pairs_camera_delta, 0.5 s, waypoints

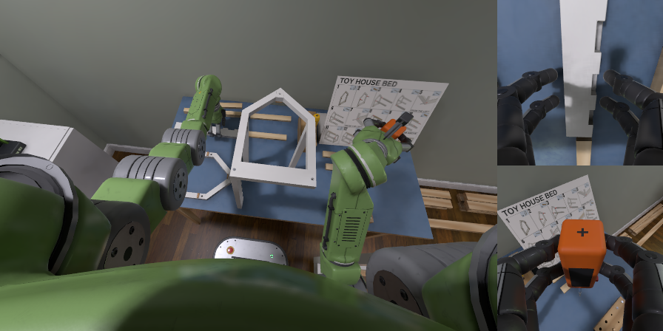R 355 -77 517, 66 -32 68, 68 65 -35, 34, tips 19 -23 144, 18 28 147, -18 26 146, -18 -24 144. L -145 -175 948, 0 44 90, 15 -89 44, 52, tips 19 34 146, 18 -34 146, -18 -34 146, -18 34 146. Base. Camera 810, 0 -44 -90

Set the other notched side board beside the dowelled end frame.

R: position x=+0 y=+0 z=-1 grip=-15 thumb thumb_x=+0 thumb_y=+36 thumb_z=-20 index index_x=-1 index_y=-56 index_z=-37 middle middle_x=-1 middle_y=-54 middle_z=-36 ring ring_x=-1 ring_y=+51 ring_z=-36 | L: position x=+0 y=+6 z=+16 rotation rx=+0.3 ry=+0.0 rz=+0.0 grip=+1 thumb thumb_x=+0 thumb_y=+0 thumb_z=+0 index index_x=+0 index_y=+0 index_z=+0 middle middle_x=+0 middle_y=+0 middle_z=+0 ring ring_x=+0 ring_y=+0 ring_z=+0 | base forward=+0 left=+0 turn_left=+0.0
